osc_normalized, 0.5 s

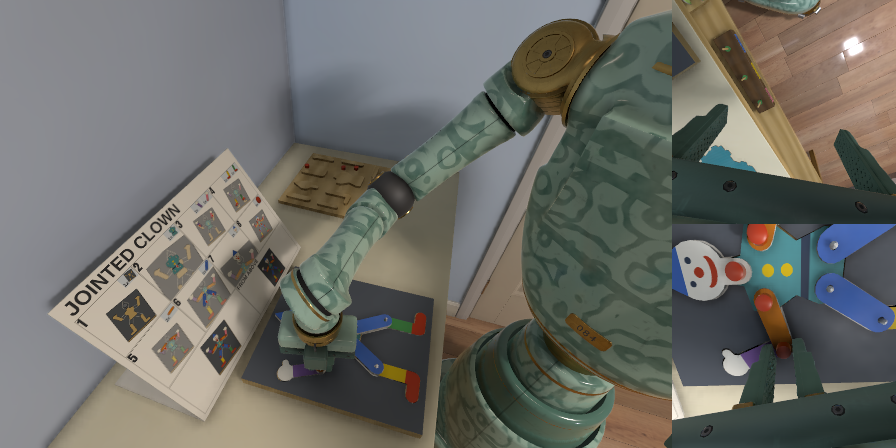R 483 -212 44, 0 0 -100, -80 60 0, 19. L 412 119 177, 0 0 -100, 0 100 0, 110. Base. Camera 596 7 603, -39 -61 -69, -85 53 1

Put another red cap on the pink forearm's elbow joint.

[-0.073, -0.077, 0.170, 0.000, 0.000, 0.000, 0.59, 0.000, 0.000, 0.000, 0.000, 0.000, 0.000, -1.00, 0.000, 0.000, 0.000]
